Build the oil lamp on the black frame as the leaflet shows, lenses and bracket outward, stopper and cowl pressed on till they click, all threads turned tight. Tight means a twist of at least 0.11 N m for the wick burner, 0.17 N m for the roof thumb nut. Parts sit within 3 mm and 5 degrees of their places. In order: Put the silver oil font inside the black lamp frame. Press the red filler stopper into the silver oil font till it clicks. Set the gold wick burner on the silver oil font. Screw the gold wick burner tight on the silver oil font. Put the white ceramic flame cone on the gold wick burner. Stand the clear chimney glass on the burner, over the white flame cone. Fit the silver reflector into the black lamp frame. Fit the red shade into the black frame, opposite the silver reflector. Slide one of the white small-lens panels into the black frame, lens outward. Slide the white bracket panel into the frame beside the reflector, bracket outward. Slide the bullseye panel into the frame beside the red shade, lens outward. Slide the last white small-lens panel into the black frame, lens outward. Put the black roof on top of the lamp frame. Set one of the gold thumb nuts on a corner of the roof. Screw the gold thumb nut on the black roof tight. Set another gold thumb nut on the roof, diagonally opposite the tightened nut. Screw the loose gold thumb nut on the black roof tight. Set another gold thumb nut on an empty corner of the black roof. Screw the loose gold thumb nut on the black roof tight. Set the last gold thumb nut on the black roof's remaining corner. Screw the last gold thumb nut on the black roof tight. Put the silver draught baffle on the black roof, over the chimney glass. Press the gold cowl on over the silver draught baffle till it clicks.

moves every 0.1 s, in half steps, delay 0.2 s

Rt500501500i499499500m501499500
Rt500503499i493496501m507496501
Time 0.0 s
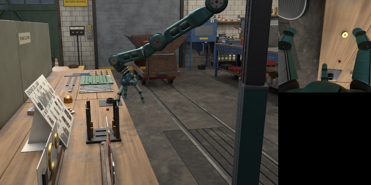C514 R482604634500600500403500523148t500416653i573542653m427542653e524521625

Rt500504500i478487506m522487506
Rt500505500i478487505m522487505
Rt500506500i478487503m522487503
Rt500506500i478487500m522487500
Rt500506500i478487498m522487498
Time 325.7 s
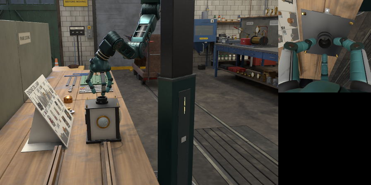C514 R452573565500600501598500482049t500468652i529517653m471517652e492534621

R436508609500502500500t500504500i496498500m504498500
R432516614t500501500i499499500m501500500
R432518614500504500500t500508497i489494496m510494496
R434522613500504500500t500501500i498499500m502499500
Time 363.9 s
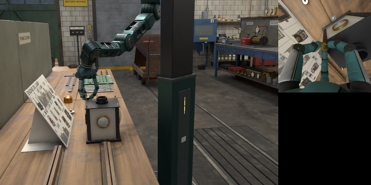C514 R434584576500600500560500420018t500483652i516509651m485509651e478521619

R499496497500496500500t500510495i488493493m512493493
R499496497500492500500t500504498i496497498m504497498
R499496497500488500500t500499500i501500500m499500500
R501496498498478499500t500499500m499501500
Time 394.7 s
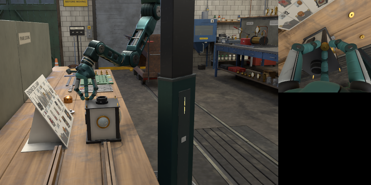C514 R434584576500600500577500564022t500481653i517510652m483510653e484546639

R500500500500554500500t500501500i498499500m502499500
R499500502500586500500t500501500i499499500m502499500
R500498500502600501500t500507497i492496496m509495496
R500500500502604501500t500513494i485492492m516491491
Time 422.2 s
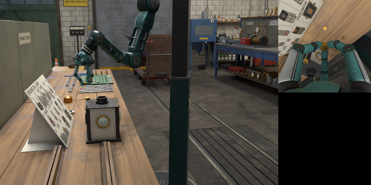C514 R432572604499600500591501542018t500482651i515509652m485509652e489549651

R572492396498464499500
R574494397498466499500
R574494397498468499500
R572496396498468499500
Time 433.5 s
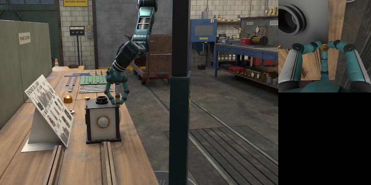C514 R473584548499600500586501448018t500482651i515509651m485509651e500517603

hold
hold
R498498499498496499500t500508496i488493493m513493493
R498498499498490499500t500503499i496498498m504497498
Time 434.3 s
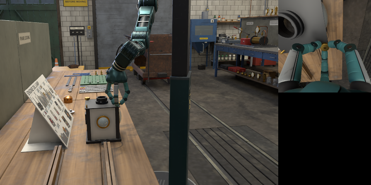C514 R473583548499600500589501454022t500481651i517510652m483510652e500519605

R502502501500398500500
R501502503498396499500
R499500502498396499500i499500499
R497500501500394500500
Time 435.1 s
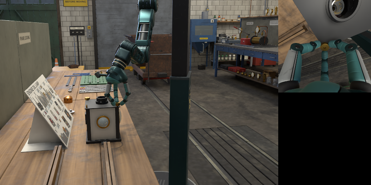C514 R473583548500600501552500585024t500479651i518510651m482510652e499539625

R499500502500498500500
hold
Rt500500501i501500501m501499500
R500502500500504500500t500502501i499499501m499501500
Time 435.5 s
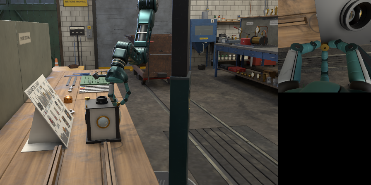C514 R473583548500600500544500590024t500479651i518510651m482510652e498540626

R500502500500508500500i498499501
R499500502500512500500t500499500i500500501m501500500
R500500500500522500500t500504498i495497497m507496497
R500500500500554500500t500510496i489493494m514492494
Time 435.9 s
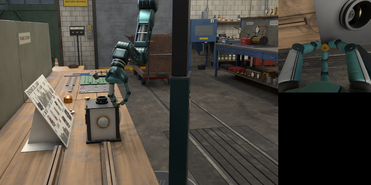C514 R473583548500600500549500587024t500481652i517510652m482511652e499540626

R500500500500588500500t500508497i491495495m511494495
R500498500500602500500t500508497i490494496m512493495
R500498500500604500500t500509496i489494494m514492493
R501500498500604500500t500511495i487492493m516491492
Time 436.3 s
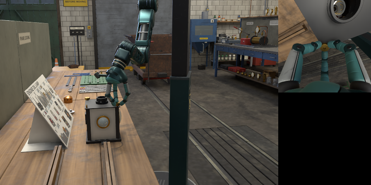C514 R473584549500600500589500546019t500482652i515509651m484509652e501536621

R501498498502606501500t500512494i485491492m517490491
R501498498502604501500t500513494i484491491m518490490
R499498497500596500500
R498498499500560500500
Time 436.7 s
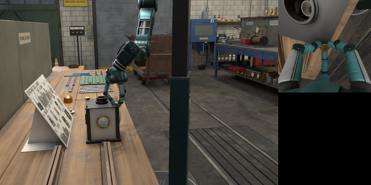C514 R473584549500600500598500479018t500482651i515509651m484509652e501524608

hold
R498498499500504500500
hold
hold
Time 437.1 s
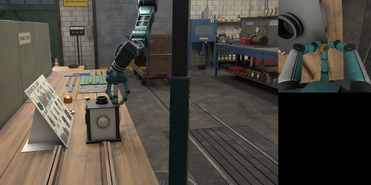C514 R473584549499600501583501445018t500483651i515509651m485509652e499516603

R498498499498494499500t500510496i488493494m513492493
R498498499498490499500t500503499i496498498m505497498
R498498499500486500500t500499500i501500500m499500500
R498498499500476500500t500499500m499501500
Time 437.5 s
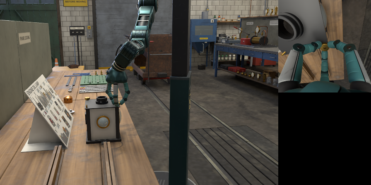C514 R473583549499600500585501447019t500483652i516509651m484509652e500518604

R501500498499444497500t500498500i501500500m499501500
R501502498499412497500t500498499i501501499m498501499
R501500503500398500500t500498499m498501500
R501500503499396502500
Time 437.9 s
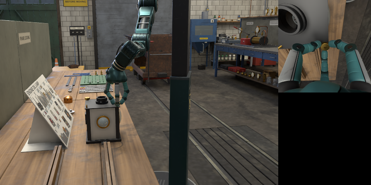C514 R473583548501600500597499476024t500480652i518511652m483510652e501527610

R499500502499396502500
R499500502500396500500t500499501i501500501m499501501
R497502501500396500500t500498501i501501501
R497502501498404499500m498501500
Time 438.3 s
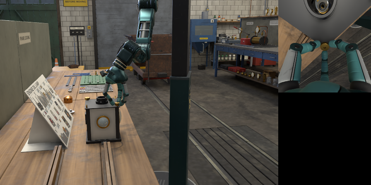C514 R473583548500600501585500552026t500478651i519511651m481511652e501537622

R497500501498440499500
Ri501501500
R500500500500496500500
hold
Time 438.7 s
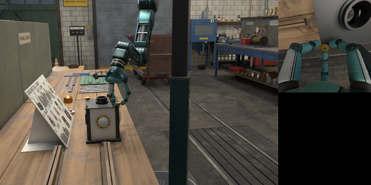C514 R473583548500600500545500589029t500477652i520511652m480512652e498540626

hold
R502500501501506498500t500502500i498499500m502499500
R501500503501510498500t500504500i497498500m504498500
R499500502500512500500t500504500
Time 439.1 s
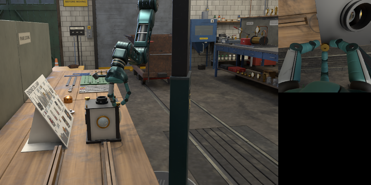C514 R473583548500600500545500589030t500477652i520512652m480512652e498540626

R500500500500522500500t500503500i497498500m504498500
R502500501500554500500t500502499i496498498m504498498
R502500501500588500500t500507497i491495496m510494495
R500500500502602501500t500510495i488493493m513493493
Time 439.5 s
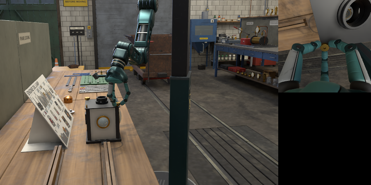C514 R473583549500600500558500581023t500481652i517510652m483510653e500539625

R501500498502604501500t500511494i487493493m514492492
R501498498500604500500t500512494i486492492m515491491
R500498500499604502500t500512494i485491492m515491491
R500498500502604501500
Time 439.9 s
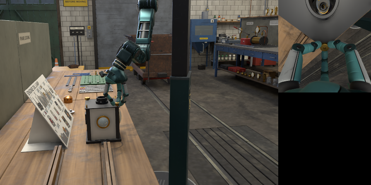C514 R473584548501600500598499519019t500482651i515509651m484509651e502531615

R500498500502598501500
R498496499500562500500
R498496499500520500500
hold
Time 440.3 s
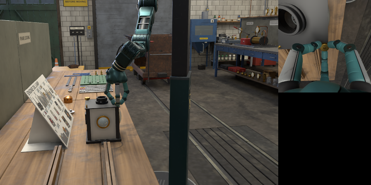C514 R473584548500600500584500446019t500482651i515509651m485509651e499517603

hold
R498498499500496500500t500508497i491494495m509494495
R498498499500492500500t500503499i497498499m503498499
R498498499500486500500t500499500i501500500m499500500
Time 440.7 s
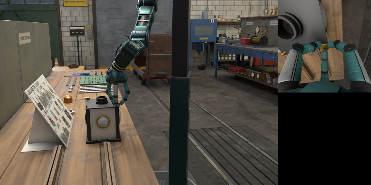C514 R473584548500600501584500446019t500482651i515509651m484509651e499516603

R500498500498476499500t500499500m499501500
R500500500498446499500t500498500i501500500m498501500
R500500500500414500500
R501500503500398500500i500500499
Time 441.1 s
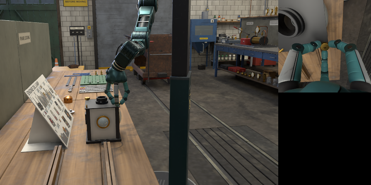C514 R473583548501600500594500467023t500480652i518510652m483510651e500523607

R501500503500394500500
R499502502497396501500
R497502501498396499500
R497500501500396500500
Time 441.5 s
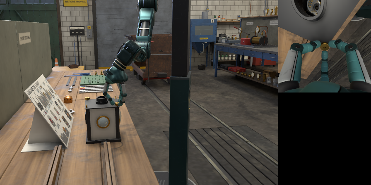C514 R473583548500600500590500543025t500479652i518511651m482510651e501535620

R499500502499404502500t500499500i501500501
R500500500497440501500
Rm499501500
Rt500499500
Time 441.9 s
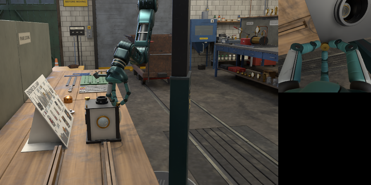C514 R473583548499600500548500588026t500479652i519511651m482510652e499540626

Ri501500500
R499500502t500501501i499499501m501500501
R499500502501504498500t500503501i497498501m502499501
R499500502501508498500t500504501m503498501
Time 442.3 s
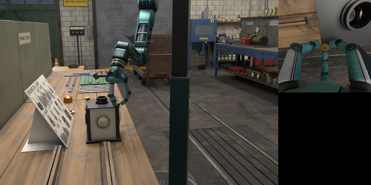C514 R473583548500600500544500590027t500478652i519511652m481511652e499540626

R500500500500512500500t500502499i496498498m503498499
R500500500502522501500t500507497i491495495m509495496
R500500500502556501500t500501500i499499500m502499500
R500500500500588500500t500503499i496498498m505497498
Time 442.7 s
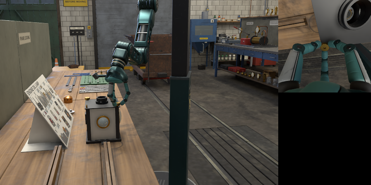C514 R473583548500600500554500584021t500481652i516509652m483510652e499539626

R500500500500600500500t500508497i489494495m511493495
R500500500502604501500t500513494i483490490m517490490
R501500498502604501500t500511495i485491492m515491492
R501500498501604503500t500510496i487493494m513492493
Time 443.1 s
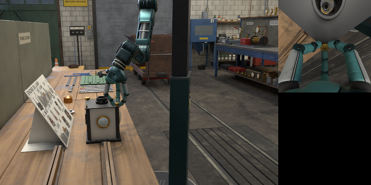C514 R473583549501600500598499518019t500483652i515509652m484509652e501534618

R501500498499604502500t500508496i488493494m512493494
R499498497500598500500i489494494m511493494
R498498499500562500500t500507497i490494495m510494495
R498498499500522500500
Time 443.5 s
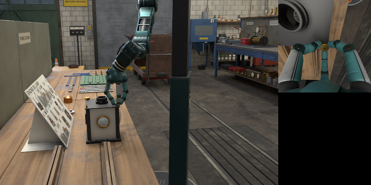C514 R473583549500600500588500453019t500482652i515509652m484509652e500520605

Rt500508496i488493494m511494494
hold
Rt500506497i491495496m508495496
R498498499501496498500t500502500i497498499m503498499
